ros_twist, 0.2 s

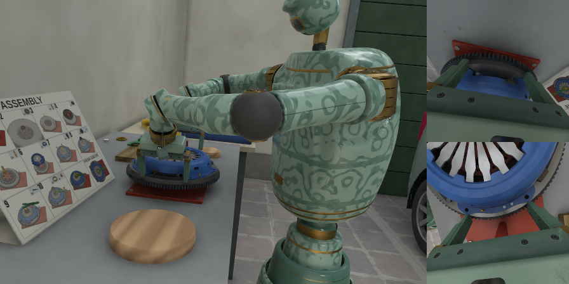R 421 -233 73, 11 36 -93, 95 -31 0, 110. L 502 15 77, -10 -35 -93, 95 -31 1, 110. Base. Camera 589 902 386, -23 -95 -23, -97 22 9

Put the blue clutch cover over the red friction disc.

right_twist: {linear: {x: -0.008, y: -0.026, z: 0.002}, angular: {x: 0.00, y: 0.00, z: 0.00}}
right_gripper: {position: 0.110}
left_twist: {linear: {x: 0.008, y: 0.025, z: 0.003}, angular: {x: 0.00, y: 0.00, z: 0.00}}
left_gripper: {position: 0.110}
cmd_vel: {linear: {x: 0.000, y: 0.000}, angular: {z: 0.00}}
